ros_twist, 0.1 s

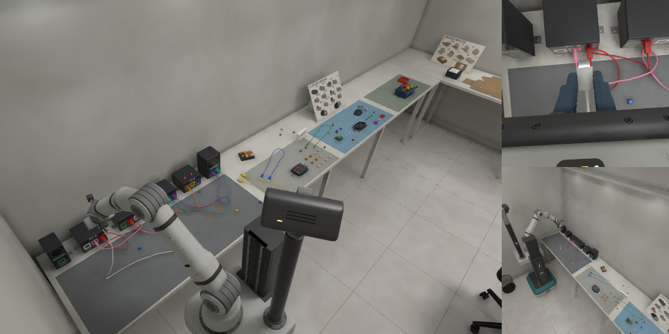R 214 -655 236, 0 -50 -87, -100 -1 1, 19. Base. Camera 410 422 1419, -55 -51 -66, -71 70 6

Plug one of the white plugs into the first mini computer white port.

twist: {linear: {x: 0.100, y: -0.066, z: -0.204}, angular: {x: 0.13, y: 0.05, z: -0.01}}
gripper: {position: 0.000}
cmd_vel: {linear: {x: 0.000, y: 0.000}, angular: {z: 0.00}}
